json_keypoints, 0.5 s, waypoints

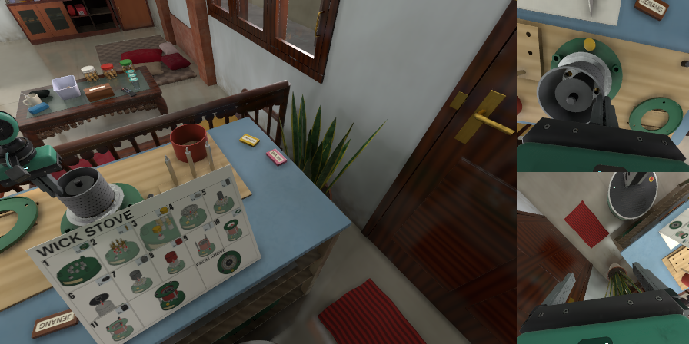R 390 -425 543, 0 0 -100, 0 100 0, 110. L 511 525 200, 1 0 -100, -51 86 -1, 2. Base. Head 0 47. Camera 134 1 678, 68 0 -73, 0 -100 0
{"right": {"points": [390.0, -425.4, 663.4, 389.7, -490.4, 543.4, 389.6, -360.4, 543.4]}, "left": {"points": [509.2, 525.7, 320.1, 504.8, 535.2, 200.1, 516.2, 515.8, 200.2]}, "base": [0.0, 0.0, 0.000], "head": [0.000, 0.819]}

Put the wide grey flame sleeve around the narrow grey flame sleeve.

{"right": {"points": [389.6, -425.6, 663.4, 389.5, -490.6, 543.4, 389.4, -360.6, 543.4]}, "left": {"points": [510.0, 525.9, 314.4, 506.6, 534.0, 194.4, 516.7, 516.8, 194.6]}, "head": [-0.002, 0.818]}
